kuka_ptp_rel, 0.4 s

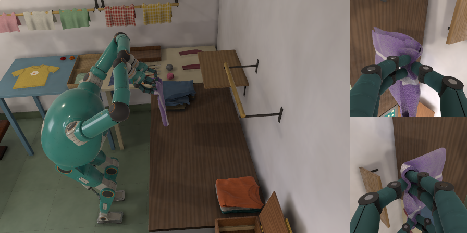R joints 147 51 -68 108 88 -101 -93, 473 -20 1205, 67 0 -74, -74 -1 -67, 0, tips 0 -8 145, 12 4 147, -12 4 147. L joints 151 69 -80 119 -88 90 83, 480 102 1180, 66 -1 -75, 75 0 66, 1, tips 0 12 144, 12 -5 146, -12 -8 144. Torso joints 400. Base. Camera 565 -1330 2170, 1 74 -67, 100 -6 -5

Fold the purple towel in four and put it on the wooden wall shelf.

R: PTP_REL {A1 -8.87, A2 -2.79, A3 7.06, A4 -0.56, A5 -4.26, A6 -4.53, A7 -0.89}
L: PTP_REL {A1 -13.72, A2 -2.64, A3 12.56, A4 -0.72, A5 -4.17, A6 6.54, A7 -0.45}
L: GRIP(0.3)
SET_torso({t1 26.6})
